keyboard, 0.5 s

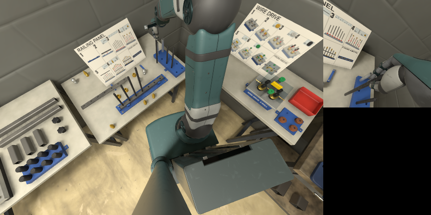R -32 518 666, 1 100 1, -28 -1 96, 3, tips 15 37 124, 24 55 125, 7 55 126. Base. Camera 814, 0 93 36, 100 0 0

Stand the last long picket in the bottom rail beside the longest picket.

> a44 f10 s96 q7 x3
